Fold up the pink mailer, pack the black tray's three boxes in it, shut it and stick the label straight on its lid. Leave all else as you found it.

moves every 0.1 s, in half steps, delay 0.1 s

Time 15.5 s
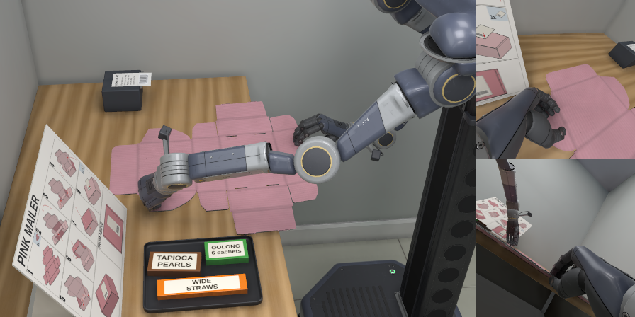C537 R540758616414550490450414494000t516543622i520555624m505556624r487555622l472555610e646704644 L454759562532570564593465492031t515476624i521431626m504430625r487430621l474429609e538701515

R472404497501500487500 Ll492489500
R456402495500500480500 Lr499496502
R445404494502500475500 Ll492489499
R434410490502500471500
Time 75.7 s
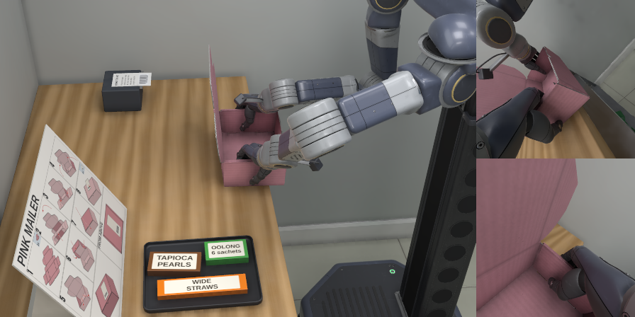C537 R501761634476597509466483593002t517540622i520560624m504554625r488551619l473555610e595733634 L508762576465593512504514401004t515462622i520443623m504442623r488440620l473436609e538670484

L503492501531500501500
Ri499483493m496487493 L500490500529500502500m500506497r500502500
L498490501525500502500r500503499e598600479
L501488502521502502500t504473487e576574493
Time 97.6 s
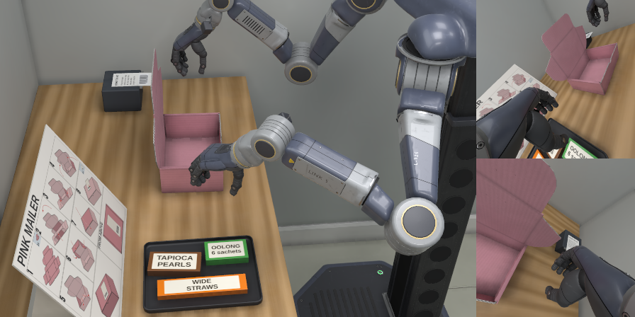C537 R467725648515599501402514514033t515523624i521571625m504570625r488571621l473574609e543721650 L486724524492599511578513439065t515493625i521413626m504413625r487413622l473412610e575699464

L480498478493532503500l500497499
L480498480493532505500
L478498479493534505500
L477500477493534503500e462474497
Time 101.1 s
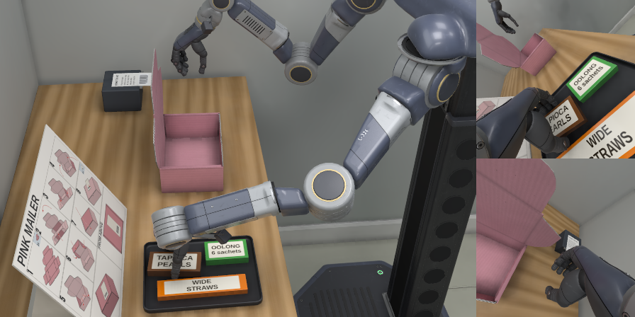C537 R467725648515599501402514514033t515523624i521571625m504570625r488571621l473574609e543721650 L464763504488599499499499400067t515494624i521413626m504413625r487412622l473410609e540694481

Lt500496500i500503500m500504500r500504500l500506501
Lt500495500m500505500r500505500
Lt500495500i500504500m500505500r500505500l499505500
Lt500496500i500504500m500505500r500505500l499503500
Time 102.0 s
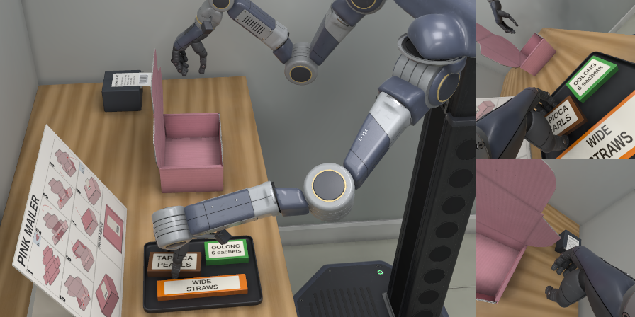C537 R467725648515599501402514514033t515523624i521571625m504570625r488571621l473574609e543721650 L464763504488599499499499400057t515491624i521421626m504419625r487420622l473422609e540694481

Lt501479498i500507499m500506499r500502500
L503492501t501478497i500510499m500506499r500503500
L503466501t501479497i500512499m500508499l500502500
L503438501t500479497r501504499e507476477
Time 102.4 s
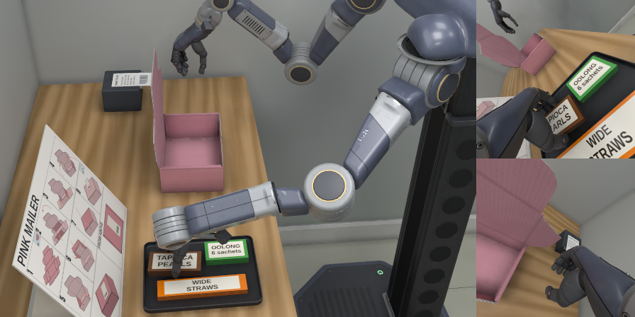C537 R467725648515599501402514514033t515523624i521571625m504570625r488571621l473574609e543721650 L464762504488599499499499400053t516488624i521420626m504420625r487420622l473423609e541693480

L504432505500498500500
L508438514
L512446536
L518450560
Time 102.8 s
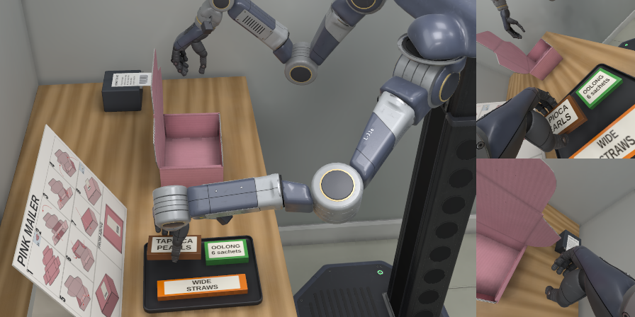C537 R467725648515599501402514514033t515523624i521571625m504570625r488571621l473574609e543721650 L465746508488599499500499400053t516488624i521420626m504420625r488421621l473424609e543689475

L524454579500498500500e508498492
L526460589e503498497
L524470594e493500505
L522482593502498499500e488504512
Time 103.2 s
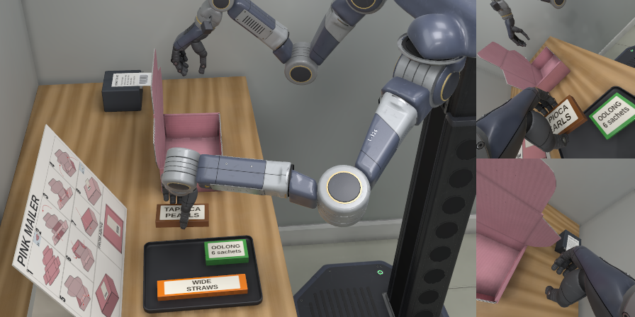C537 R467725648515599501402514514033t515523624i521571625m504570625r488571621l473574609e543721650 L470738527488599499501499400053t516488624i521420626m504420625r488421621l473424609e544689474

L516490587e484504518
L514496581e481504521
L513498579501500502500e478504525
L511498580e475502527
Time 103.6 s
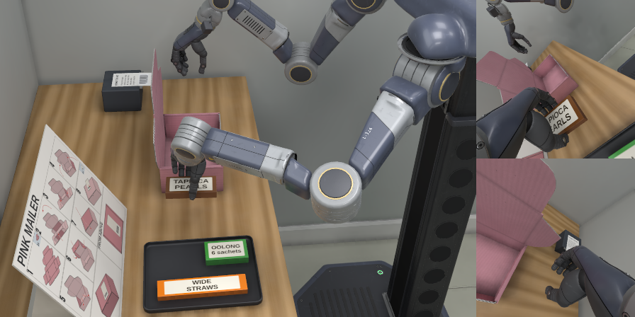C537 R467725648515599501402515514033t515523624i521571625m504570625r488571621l473574609e543721650 L473737543488599499502499400053t516488624i521420626m504420625r488421621l473424609e541690478

L507498580500498500500
L503498582
L501498582
L501500582501498502500e467494543
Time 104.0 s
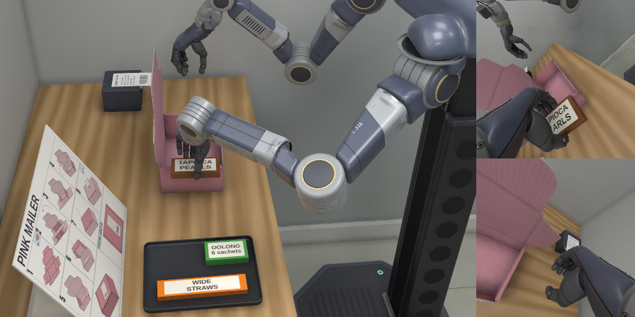C537 R467725648515599501402514514033t515523624i521571625m504570625r488571621l473574609e543721650 L474737564489599499503499400053t516488624i521420626m504420625r488421621l473424609e533690487

L500500583e466490546
L498498584e465492555
L495498583t499479497r500503500e466492561
L493500584501498502500e467490565
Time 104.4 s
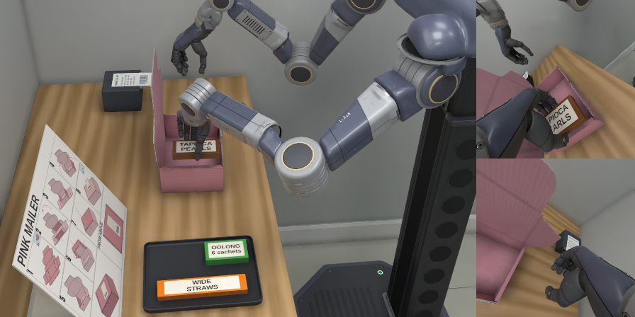C537 R467725648515599501402514514033t515523624i521571625m504570625r488571621l473574609e543721650 L473737581488599499504499400053t516488624i521420626m504421625r488421621l473424609e526688498

L492500586e470490570
L490500587e473490578
L489500588e477488582
L488500582503498501500e483488580
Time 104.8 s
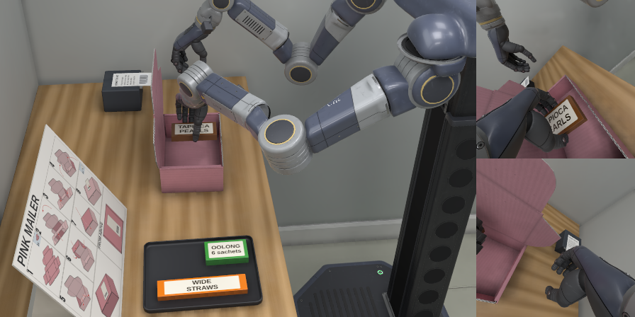C537 R467725648515599501402514514033t515523624i521571625m504570625r488571621l473574609e543721650 L470738601488599498505499400053t515488624i521420626m504420625r487420622l473424609e520685515

L493500549
L499498513
hold
hold
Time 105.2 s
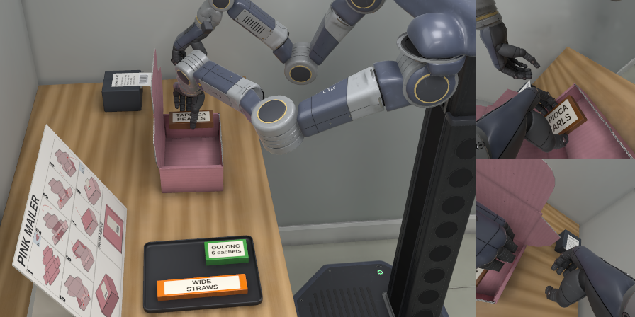C537 R467725648515599501402514514033t515523624i521571625m504570625r488571621l473574609e543721650 L468738610488599499506500400053t515488624i521420626m504420625r487420622l473424609e519684521

hold
hold
hold
hold
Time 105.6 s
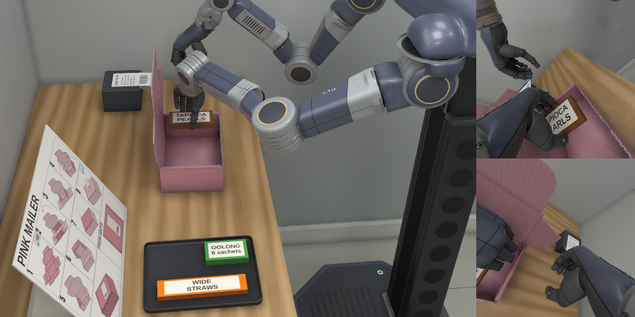C537 R467725648515599501402515514033t515523624i521571625m504570625r488571621l473574609e543721650 L468738610488599499506500400053t515488624i521420626m504420625r487420622l473424609e519684521

hold
L501540497500502500500
L499584498
L500596500
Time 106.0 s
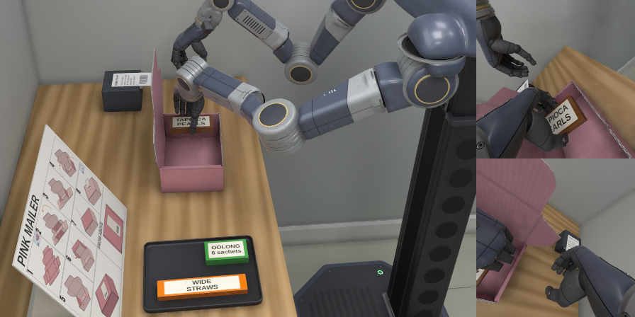C537 R467725648515599501402514514033t515523624i521571625m504570625r488571621l473574609e543721650 L468751610488599499505500400053t515488624i521420626m504420625r487420622l473424609e520689524

L502586499
L504562498
L504538498t499484498i500508499m501506499r500502500e505508515
L504516498t500495500i500503500m500502500r500501500
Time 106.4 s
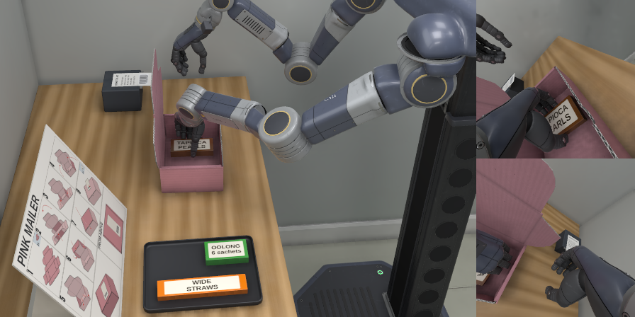C537 R467725648515599501402514514033t515523624i521571625m504570625r488571621l473574609e543721650 L468763610488599499505500400053t515488624i521420626m504420626r487420622l473424609e523694528

Lt500501500i500499500m500499500r500499500l500499500
Lt500502500i500498500m500498500r500498500l500497500
Lt500503500i500497500m500497500r500496500l500496500
Lt500504500i500496500m500496500r500495500l500495500
Lt500506500i500493500m500493500r500492500l500490500
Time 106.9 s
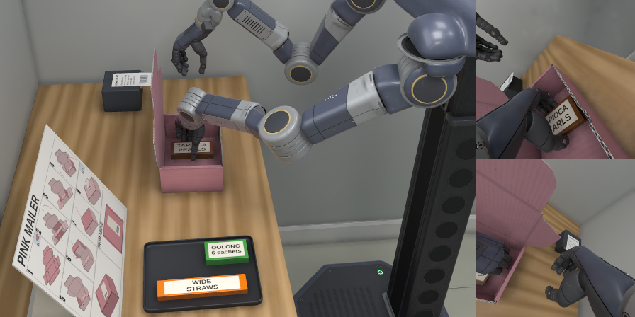C537 R467725648515599501402515514033t515523624i521571625m504570625r488571621l473574609e543721650 L468763610488599499505500400059t515492625i521418626m504418626r487417622l473421609e523694528

Lt500504500r500494500
Lt500501500
Ll500497499
L501490497
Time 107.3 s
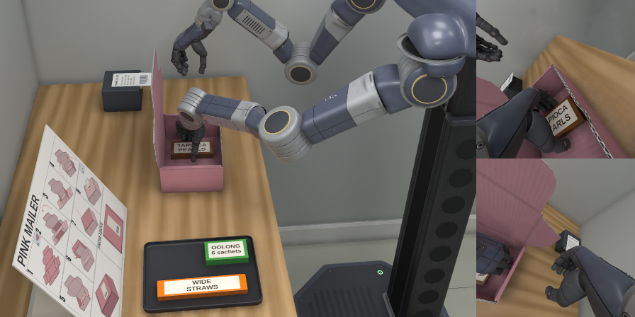C537 R467725648515599501402514514033t515523624i521571625m504570625r488571621l473574609e543721650 L468763610488599499505500400069t515496625i521411626m504411626r487410622l473411609e523694528

L501454497
L504412498
L503394497
L504402489t500501500i500498500m500498500r500499500l500497499e481456476
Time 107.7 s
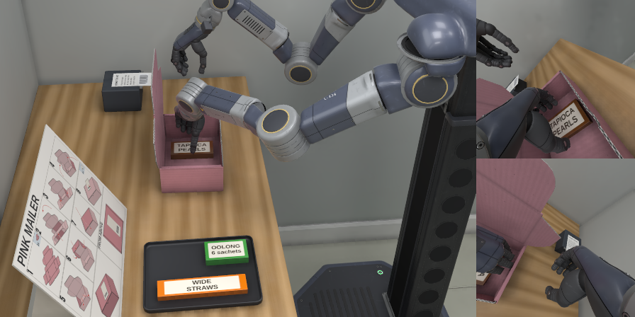C537 R467725648515599501402515514033t515523624i521571625m504570625r488571621l473574609e543721650 L468750610488599499505500400069t515495625i521411626m504411626r487410622l473410609e520689523

L514434457e492474447
L523470418t500501500e511500416
L526488401499498498500
L527492398
